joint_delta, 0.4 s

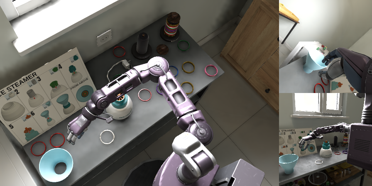R joints 90 36 -97 103 117 -24 -31, 479 73 152, 7 44 -90, 17 88 44, 25, tips 13 21 105, 20 58 106, 6 58 105, -8 34 56, -18 33 50. Torso joints 610. Base. Camera 167 222 1306, 16 -37 -91, -84 -53 7

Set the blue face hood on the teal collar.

R413423572420529485397501t500499500i500500500m500501500r500500500l500500500 B500500500
